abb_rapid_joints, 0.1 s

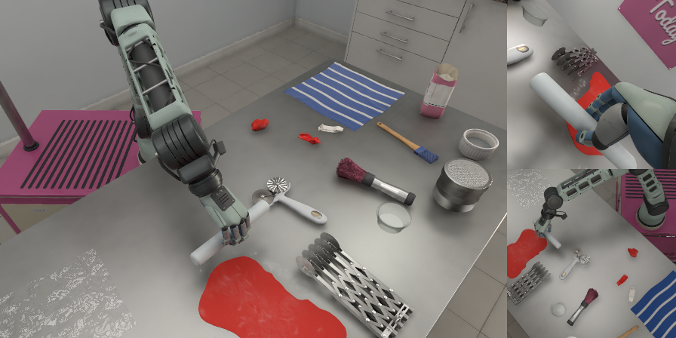R joints 74 18 9 88 19 43 -38, 582 -674 90, 0 1 -100, 78 -63 -1, 24, tips 12 17 105, 17 54 105, 3 53 105, -10 52 103, -23 49 92. Camera 626 -1106 697, -1 71 -71, 100 1 0
MoveAbsJ [74.1,18.1,9.2,87.6,19.4,42.9,-37.6], vmax, fine, tool0;
g_MoveTo 23.8;
Set_thumb [12.2,17.4,104.6];
Set_index [17.2,54.2,105.5];
Set_middle [2.9,53.4,105.4];
Set_ring [-10.3,51.9,102.7];
Set_little [-23.4,49.1,91.6];

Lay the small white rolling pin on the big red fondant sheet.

MoveAbsJ [68.7,19.0,4.3,86.0,13.5,40.2,-24.7], vmax, fine, tool0;
g_MoveTo 9.0;
Set_thumb [10.4,41.4,97.6];
Set_index [16.7,42.3,101.5];
Set_middle [3.3,46.7,102.6];
Set_ring [-9.7,47.6,101.3];
Set_little [-23.3,49.1,91.6];
